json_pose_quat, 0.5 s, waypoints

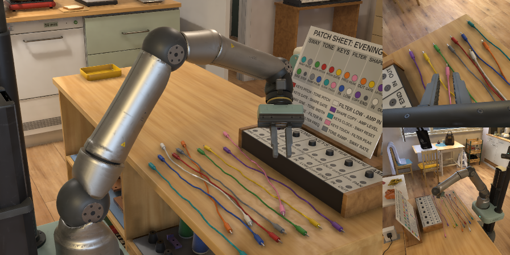R 519 -92 130, -36 -61 -71, -86 51 0, 21. Base. Camera -234 -982 677, 45 80 -39, 87 -49 0
{"arm": {"position": [0.519, -0.092, 0.130], "rotation": [0.332, 0.457, -0.803, 0.191], "gripper": 0.021}, "base": [0.000, 0.000, 0.000]}

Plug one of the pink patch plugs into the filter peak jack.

{"arm": {"position": [0.519, -0.092, 0.056]}}
